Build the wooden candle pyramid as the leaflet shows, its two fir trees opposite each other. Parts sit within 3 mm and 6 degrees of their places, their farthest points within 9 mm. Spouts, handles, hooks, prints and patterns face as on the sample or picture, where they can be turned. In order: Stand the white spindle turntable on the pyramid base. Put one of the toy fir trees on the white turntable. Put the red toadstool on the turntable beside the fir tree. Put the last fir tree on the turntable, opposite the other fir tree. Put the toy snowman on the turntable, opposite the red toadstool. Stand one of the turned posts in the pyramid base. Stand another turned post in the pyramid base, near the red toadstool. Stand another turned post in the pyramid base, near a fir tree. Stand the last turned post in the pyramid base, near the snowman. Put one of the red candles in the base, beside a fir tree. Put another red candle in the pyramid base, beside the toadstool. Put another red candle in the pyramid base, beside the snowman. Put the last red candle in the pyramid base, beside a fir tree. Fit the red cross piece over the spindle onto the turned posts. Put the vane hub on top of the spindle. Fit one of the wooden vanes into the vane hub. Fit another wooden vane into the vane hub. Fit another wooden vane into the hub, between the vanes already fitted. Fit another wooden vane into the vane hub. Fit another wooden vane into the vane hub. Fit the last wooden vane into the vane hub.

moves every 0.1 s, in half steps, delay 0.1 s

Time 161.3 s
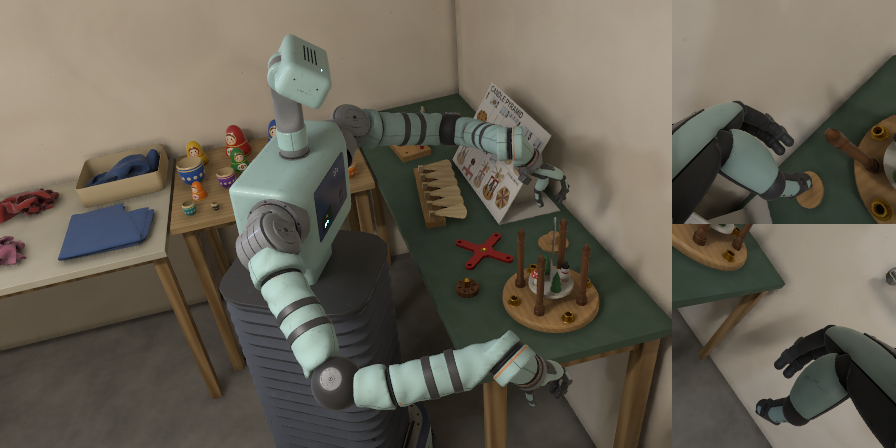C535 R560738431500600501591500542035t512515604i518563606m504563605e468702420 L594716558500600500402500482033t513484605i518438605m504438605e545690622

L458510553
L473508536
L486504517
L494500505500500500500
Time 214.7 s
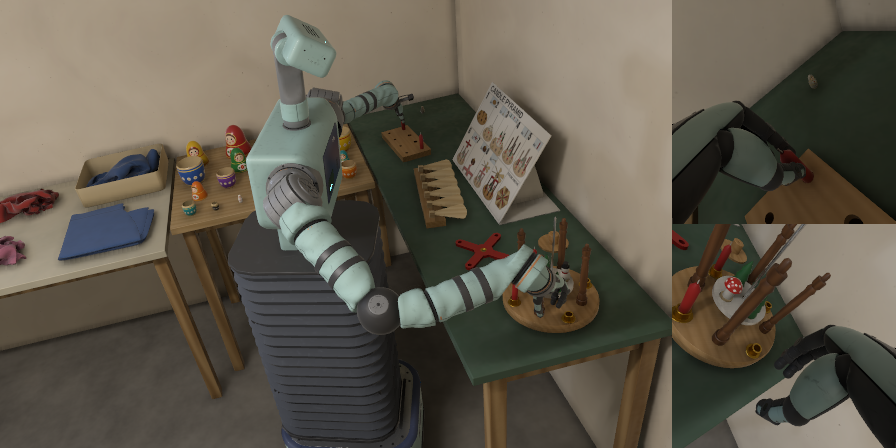C535 R578738488500600500582500558035t512515604i518563606m504563605e489701461 L523757781526596506504505400003t513472605i514451605m505463560e462708701

L499474498m500500497
L499466498
L498464488500502500500
L500464472500508500500m500500497
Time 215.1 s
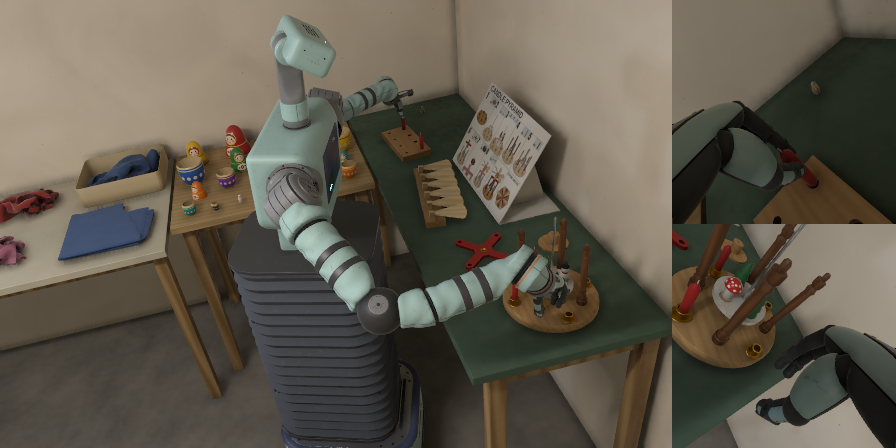C535 R578738488500600500582500558035t512515604i518563606m504563605e489701461 L523751780526597506503505400002t513472604i514451606m505463557e459706702

L501464448500516500500e449494498
L502464421500524500500
L503466404499528498500m500499498
L504470395499528498500
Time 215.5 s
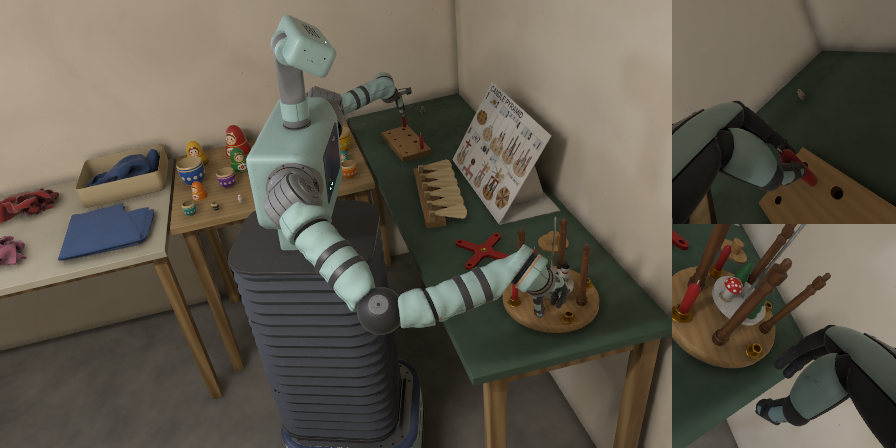C535 R578738488500600500582500558035t512515604i518563606m504563605e489701461 L524744765526596502487506401002t513472604i514451606m506463554e447706700

L504476392497528500500
L504480392497530500500
L504482395497532500500
L503484401497530500500
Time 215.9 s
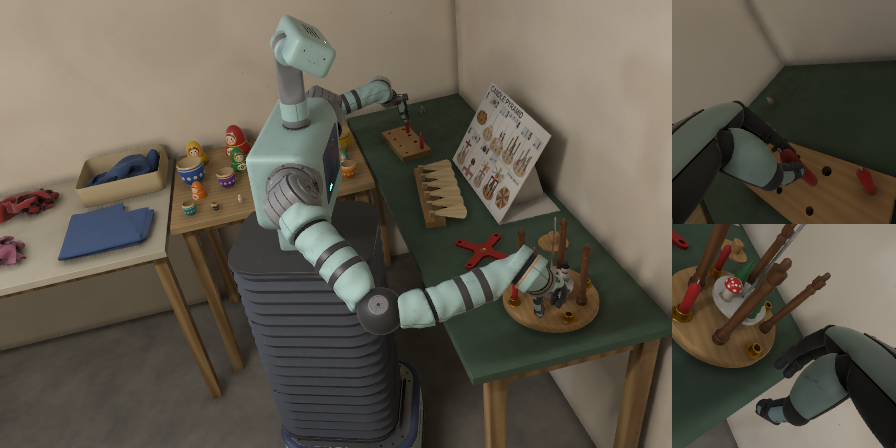C535 R578738488500600500582500558035t512515604i518563606m504563605e489701461 L525740742526597496466506406003t513472604i514451606m506462553e436706696

L502486418497524500500
L502490443500514500500
L502494467
L498496486497502500500
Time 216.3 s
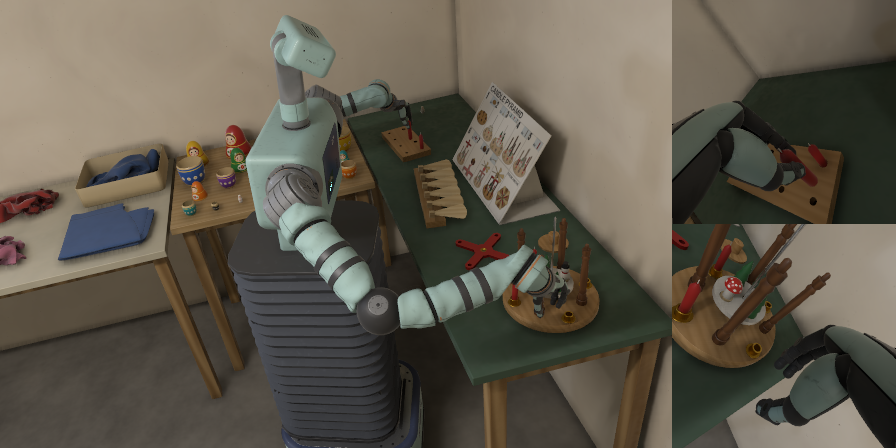C535 R578738487500600500582500558035t512515604i518563606m504563605e489701461 L526738728525597494456506410003t513472604i514451606m506462553e432706694

hold
hold
hold
hold
hold
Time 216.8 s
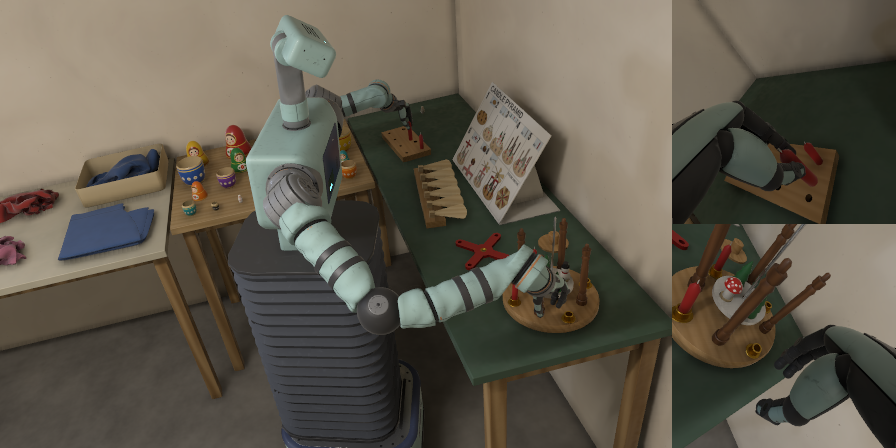C535 R578738488500600500582500558035t512515604i518563606m504563605e489701461 L526738728525596492455505411003t513472604i514451606m506462553e432706694

L500498497
L499498496
hold
L497496500
hold
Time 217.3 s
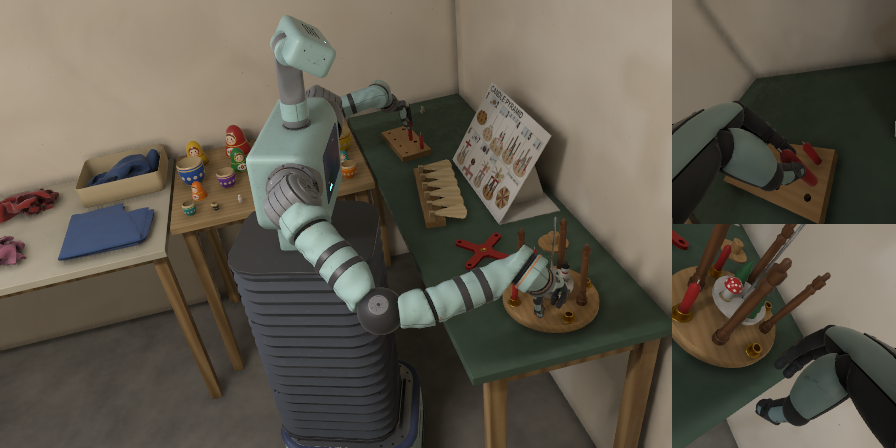C535 R578738488500600500582500558035t512515604i518563606m504563605e489701461 L526738728525596492455505411003t513472604i514451606m506462553e432706694

hold
B502492499
B505479498
B508465496
B510454495
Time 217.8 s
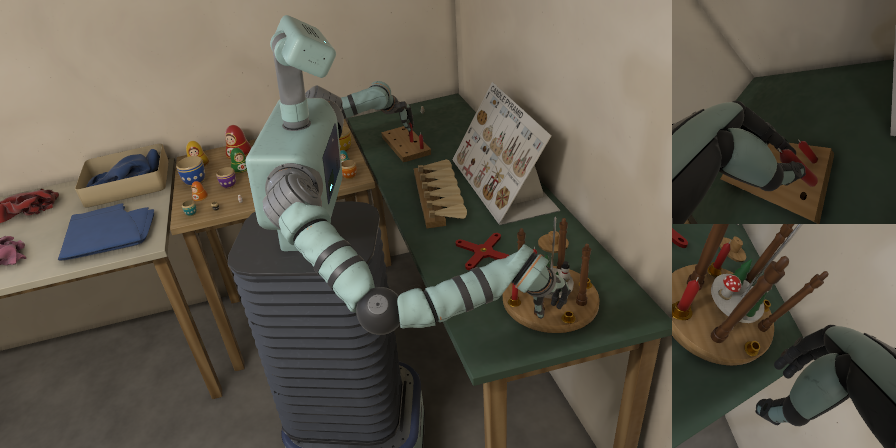C535 R578737483500600499582501557035t512515604i518563606m504563605e489702452 L527739723525596491455504411003t513472604i514451606m506462553e433706686

B512446494
B513444494
B512445494
B511451495
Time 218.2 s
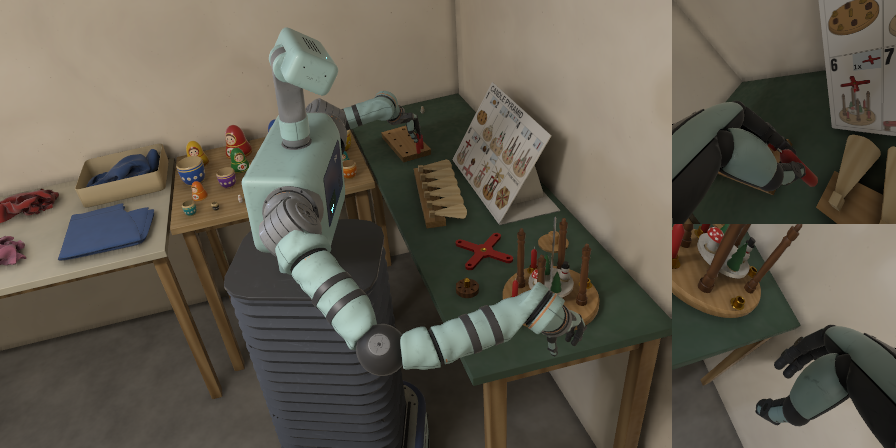C535 R578739457500600501583500556035t512515604i518563606m504563605e488702433 L531737698525596492454505412003t513472604i514451606m506462553e436706668

B509461496
B506475497
B502489498
B502501490
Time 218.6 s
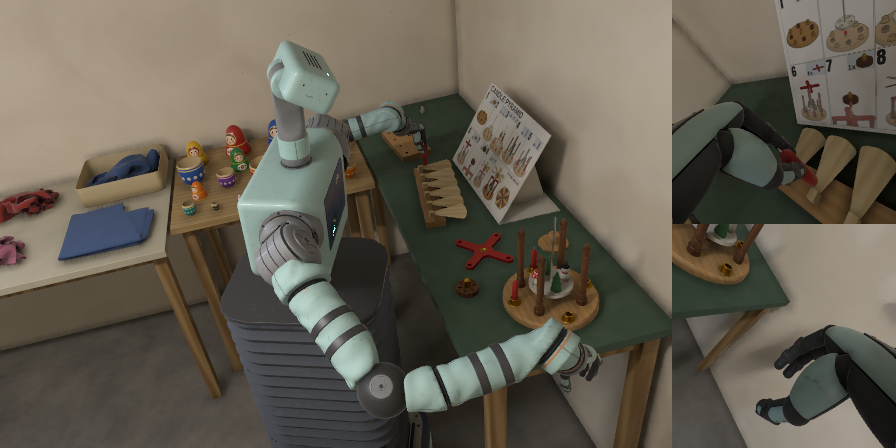C535 R577739436500600501584500555035t512515604i518563606m504563605e488701414 L534737678525597492453505412003t513472604i514451606m506462553e438706649

B504509474
B506513460
B507513456
B506510464
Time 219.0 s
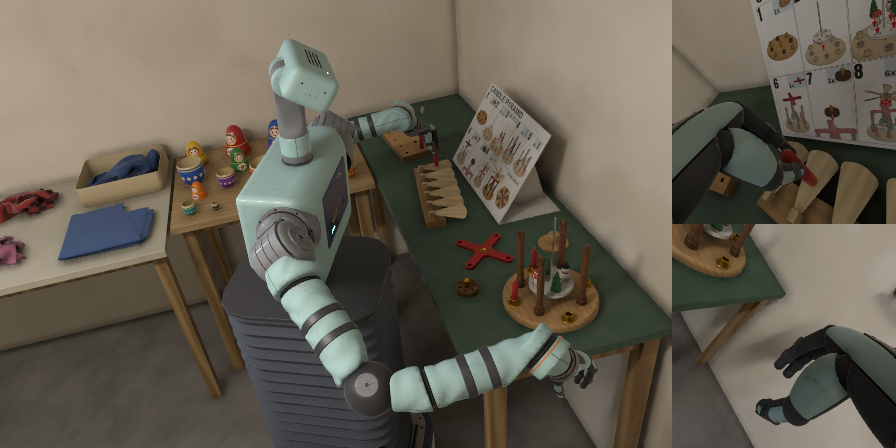C535 R571738431500600500588500547035t512515604i518563606m504563605e479701415 L549738676524596489445504417003t513472604i514451606m506462553e454706654

B503505481
hold
hold
hold
